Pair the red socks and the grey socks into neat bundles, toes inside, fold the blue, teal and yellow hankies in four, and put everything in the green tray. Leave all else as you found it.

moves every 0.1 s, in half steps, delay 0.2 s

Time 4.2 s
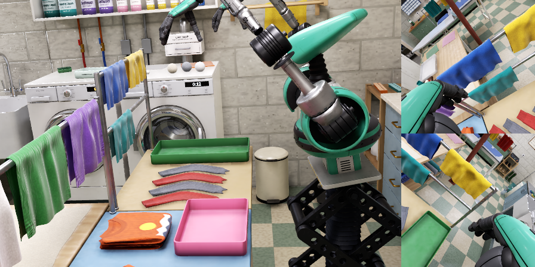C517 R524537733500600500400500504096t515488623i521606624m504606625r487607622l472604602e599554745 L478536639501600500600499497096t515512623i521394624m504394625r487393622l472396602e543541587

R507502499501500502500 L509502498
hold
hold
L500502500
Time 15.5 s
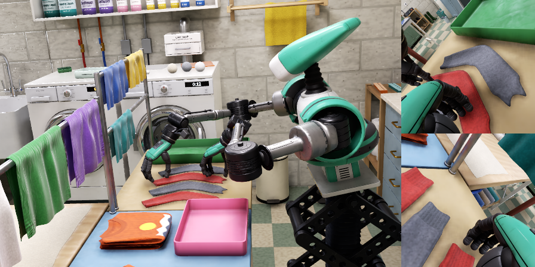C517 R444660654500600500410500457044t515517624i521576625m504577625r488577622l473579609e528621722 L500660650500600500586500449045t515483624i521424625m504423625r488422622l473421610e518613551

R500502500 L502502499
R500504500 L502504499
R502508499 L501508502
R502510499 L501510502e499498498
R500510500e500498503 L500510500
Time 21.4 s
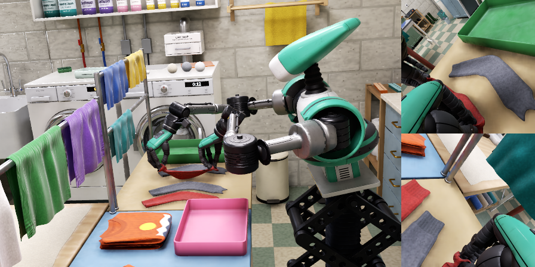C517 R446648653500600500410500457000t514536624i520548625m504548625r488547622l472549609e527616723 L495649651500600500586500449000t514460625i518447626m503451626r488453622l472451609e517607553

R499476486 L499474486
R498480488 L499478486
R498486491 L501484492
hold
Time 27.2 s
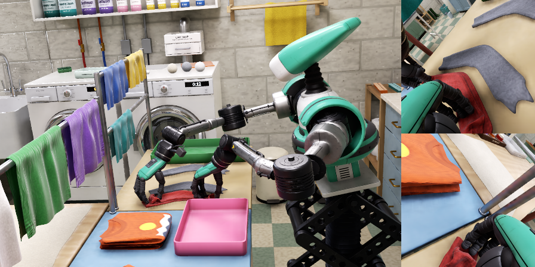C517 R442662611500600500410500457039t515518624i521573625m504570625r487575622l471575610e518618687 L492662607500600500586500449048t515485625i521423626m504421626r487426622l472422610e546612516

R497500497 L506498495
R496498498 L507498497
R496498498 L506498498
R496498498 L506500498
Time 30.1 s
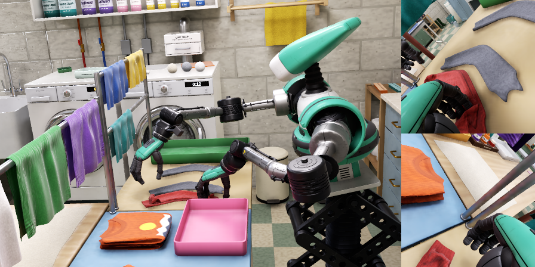C517 R442645615500600500410500457045t515517624i521577625m504577625r488577622l473579609e517611691 L496664605493600504585508448052t514487625i521420625m504420625r487420621l472418609e554612512

R510484541 L495504504t501495500
R512480560i500496500m500496500 L491504505t501494500i500505500m500505500r500505500l500504500
R511486565t500504500m500499500 L491504508i500505500m500505500r500505500l500504500
R510494564t500501500m500499500 L492504506t500495500i500505500m500505500r500505500l500504500
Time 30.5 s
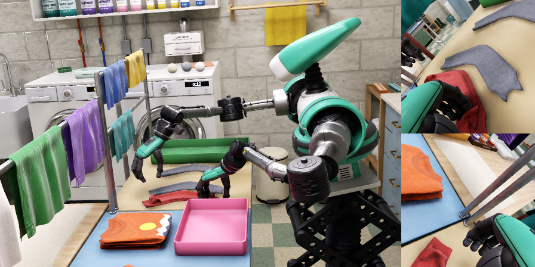C517 R443643621500600500410500457036t515522624i521572625m504573625r488573622l473575609e518611698 L495664605493600504585508448047t515486624i521425625m504425625r487424621l472422609e553613512

R509498562t500505499i500497500m500499500 L493502503t500495500i500505500m500505500r500505500l500504500
R509500562t500499500i500499500 L494502502t500495500i500505500m500505500r500505500l500504500e494494502
R507502563e517500553 L493502503t500494500i500505500m500505500r500505500l500505500
R509500565i500501500 L493502503t500495500i500505500m500505500r500505500l500505500
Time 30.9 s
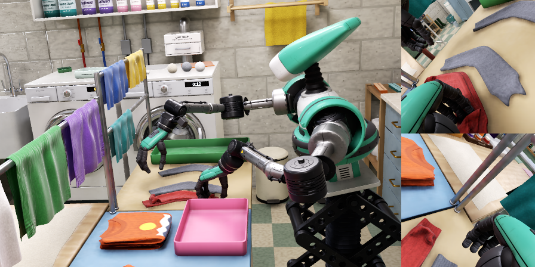C517 R445642634499600499410499457031t515525624i521570625m504572625r488572622l473574609e521613710 L494664606493600504585508448037t515483624i521431625m504431625r487430621l472427609e552612513

R507500563 L493502503t500495500i500506500m500505500r500505500l500505500
R507502563 L494502502t500494500i500506500m500505500r500505500l500506500
R506504562 L495500504t500494500i500506500m500505500r500505500l500506500
R506502562 L495500504t500494500i500506500m500505500r500505500l500506500
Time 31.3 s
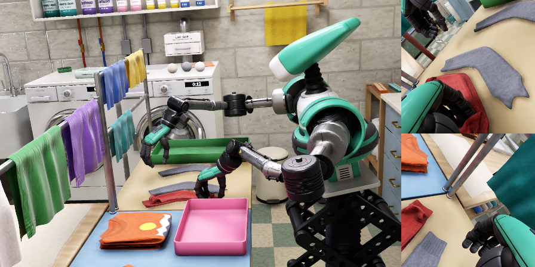C517 R446642647500600500410499457033t515523624i521571625m504571625r488572622l473574609e525614721 L493664607493600505585509448026t515478625i521438626m504437626r487437621l472433610e550612513

R505502560 L493500503t500494500i500506500m500506500r500505500l500506500
R504504559 L493500503t500494500i500507500m500506500r500505500l500506500
R504504556 L495500504t500494500i500507500m500506500r500505500l500506500
R503504552 L495500504t500493500i500507499m500506500r500505500l501506500
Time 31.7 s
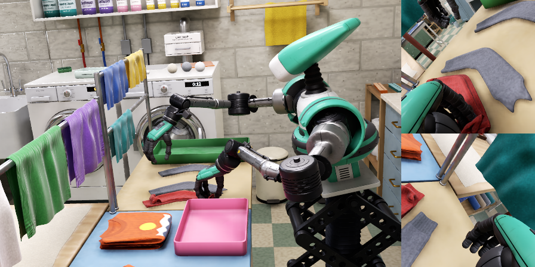C517 R447643661500600500410499457033t515523624i521571625m504571625r488572622l473574609e530615729 L491663608493600505585509448010t515471625i521446626m504445626r487444622l472442610e549613514

R503504549e521496527 Lt500493499i500505498m500506499r500505500l501506500
R504506543e519494523 L498500501t501492499m500505499r500505500l500505499
R503504539 Lt501492498m500502499r500504500
R503504529 Lt502484495i499508497m500503498
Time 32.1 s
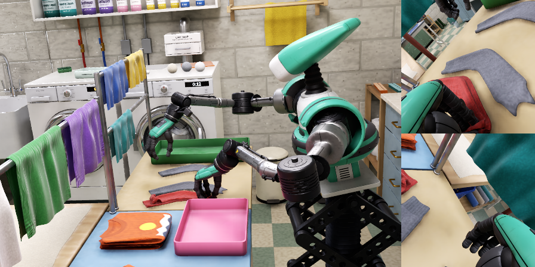C517 R448644671500600500410500457033t515523624i521571625m504571625r488572622l473574609e534614734 L490663608493600505585509448003t514468625i521450625m504450626r487450622l473449610e548612515

Lt503477492i498512496m501506497
R500500503 Lt503475491i498514495m501507497
hold
Li499515494
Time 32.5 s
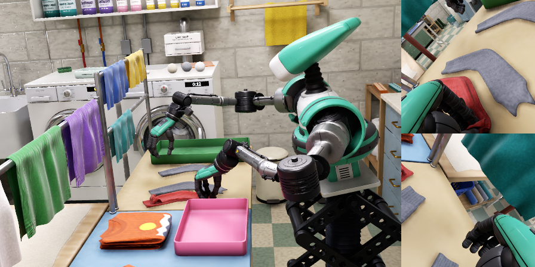C517 R448644675500600500410500457033t515523624i521571625m504571625r488572622l473574609e536615736 L490663608493600505585509448000t515465625i521449626m504451626r487453622l472451609e548613515

L500500500t503475490m500507496
L498494501t502474490
L498486501499498498500
L496478501497498497500i494510495
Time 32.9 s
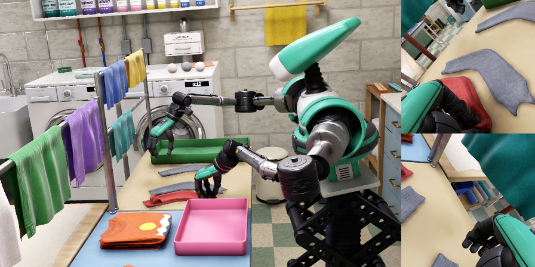C517 R448644675500600500410500457033t515523624i521571625m504571625r488572622l473574609e536615736 L490663608493600505585509448000t515465625i525453625m504452625r487453622l472451609e548612515

L494476502496498495500
L491474505497498493500i495512495
L489472506495498491500i497514494m502507497
L486472508494498489500
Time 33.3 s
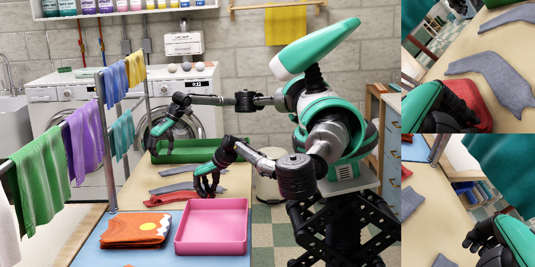C517 R448644675500600500410500457033t515523624i521571625m504571625r488572622l473574609e536615736 L490659608495600503586506449000t513463624i522450626m503451625r487453622l472451609e546611516

L482472509494496489500
L479474512493496488500
L477478513493496488500
L477486513493496488500
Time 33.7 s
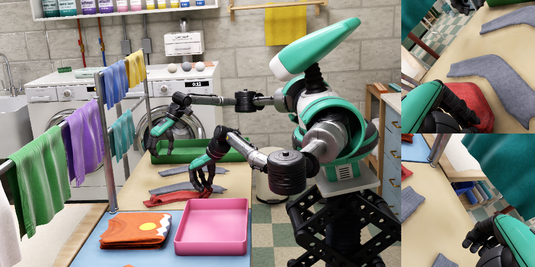C517 R448644675500600500410500457033t515523624i521571625m504571625r488572622l473574609e536615736 L486653610503600499587497451000t514463625i524451625m505451626r487453622l472451609e539609521

L476490512494494489500
L479494509494494492500
L483496508495496494500
L489498506
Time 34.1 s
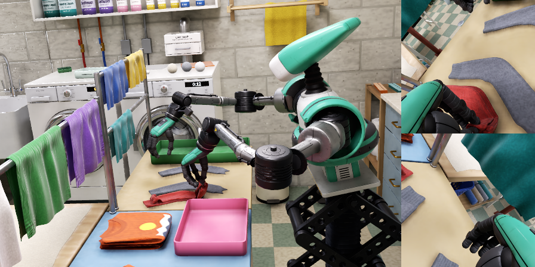C517 R448644675500600500410500457033t515523624i521571625m504571625r488572622l473574609e536615736 L482651612512599495588487455000t514463625i524451625m505451626r487453622l472451609e533608527

hold
L500498500500498500500
hold
L500498500500500500500
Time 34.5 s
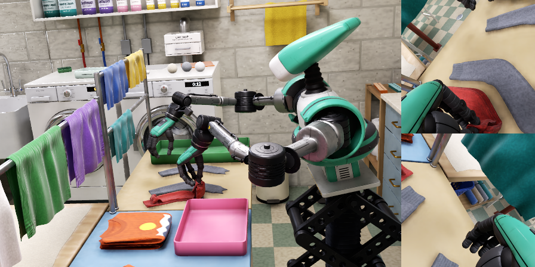C517 R448645675500600500410500457033t515523624i521571625m504571625r488572622l473574609e536615736 L480651613514599493589485456000t514463625i524451625m505451626r487453622l472451609e531607529

hold
hold
hold
hold
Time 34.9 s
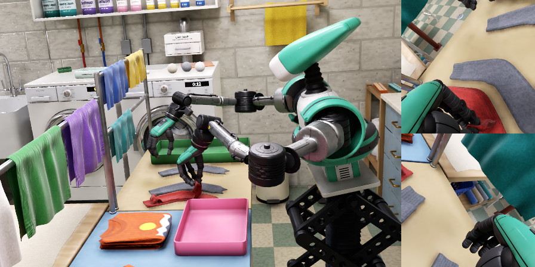C517 R448644675500600500410500457033t515523624i521571625m504571625r488572622l473574609e536615736 L480650613514599493589485456000t514463625i524451625m505451626r487453622l472451609e531607529

hold
L494502502497498497500
L487502506498498494500
L482504509497496493500
L478506510497496493500
L478508510495496491500e478492528
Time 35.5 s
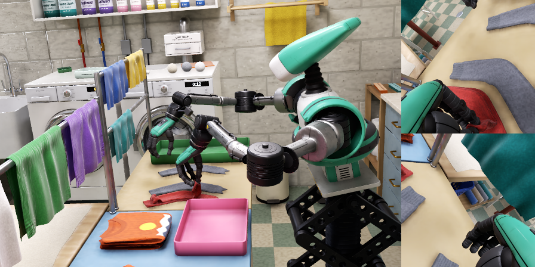C517 R448644675500600500410500457033t515523624i521571625m504571625r488572622l473574609e536615736 L478651614517598492589481458000t514463625i524451625m505451626r487453622l472451609e529607531

L478510510495496491500
L478514510495496491500
L478516510495498491500
L480520511495498491500
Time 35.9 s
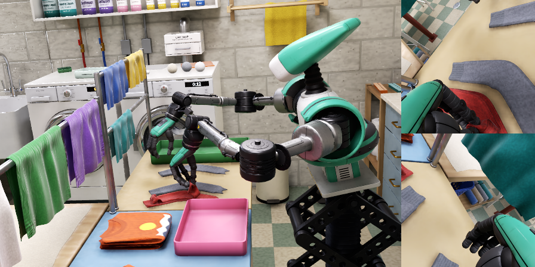C517 R448645675500600500410500457033t515523624i521571625m504571625r488572622l473574609e536615736 L474653616523597490588474461000t514463625i524451625m505451626r487453622l472451609e524607537

L482522509495498491500
L485522507495498491500
L488520504497498493500
L493518503498498494500
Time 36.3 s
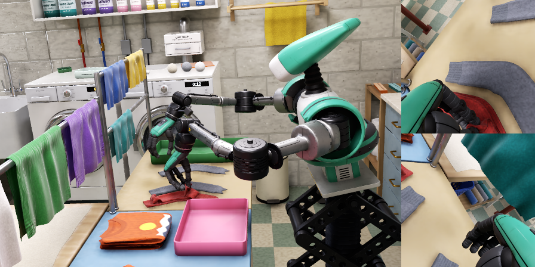C517 R448644675500600500410500457033t515523624i521571625m504571625r488572622l473574609e536615736 L470657618531594487587467463000t514463625i524451625m505451626r487453622l472451609e521608543

L495516504
L497510503
L498502501500498500500
hold
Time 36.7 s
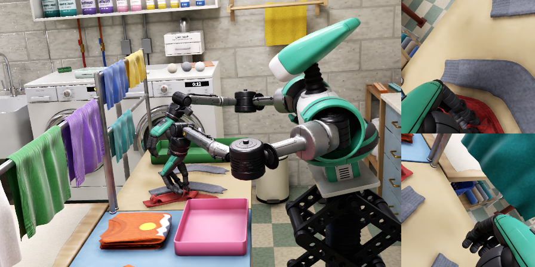C517 R448644675500600500410500457033t515523624i521571625m504571625r488572622l473574609e536615736 L468661619534593486586463465000t514463625i524451625m505451626r487453622l472451609e520609546

L500498500500500500500
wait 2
Lt503477491
Lt502485494i497506497m499501498r500494501l499495501
Lt501501499i498491501m499488500r500489500l498486502
Lt501513500i499481501m499482501r499480500l501480501
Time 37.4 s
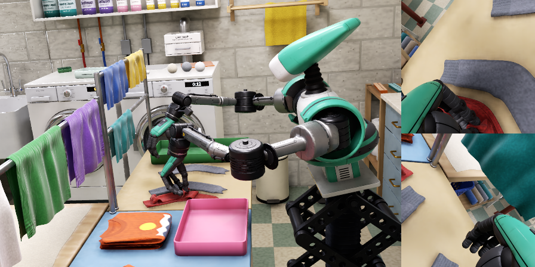C517 R448645675500600500410500457033t515523624i521571625m504571625r488572622l473574609e536615736 L468661619534593486586463465000t514463625i523451625m505451626r487452622l472451609e520609546

Lt502516500i499480499m500485499r501485500l501484499
Lm500488499r501490500
Lt500505500i499494499m500494499r501494500l501495499
Lt500501500i500499500
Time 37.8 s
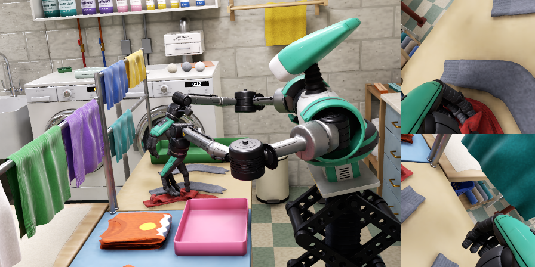C517 R448645675500600500410500457033t515523624i521571625m504571625r488572622l473574609e536615736 L468661619534593486586463465028t515475624i522432625m504433625r487433622l472431609e520609546

hold
L502498499
hold
L500496500
L500494500
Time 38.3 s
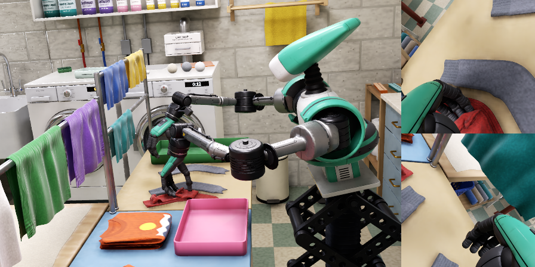C517 R448644675500600500410500457033t515523624i521571625m504571625r488572622l473574609e536615736 L468661618534593486586463465034t515478624i521429625m504429625r488428622l473427609e520609545

L503490500
L503488500
L504484499
L506482498
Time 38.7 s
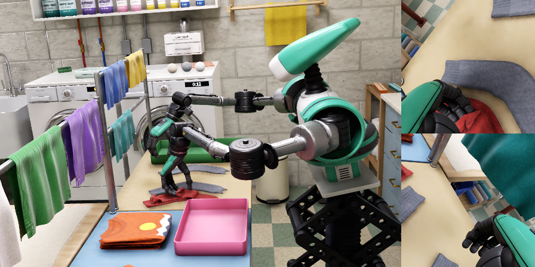C517 R448645675500600500410500457033t515523624i521571625m504571625r488572622l473574609e536615736 L469659619534593486586463465034t515478624i521429625m504429625r488428622l473427609e520609545

L507478497501500502500
L509476495502502506500
L511474494506504511500
L513474494506504513500
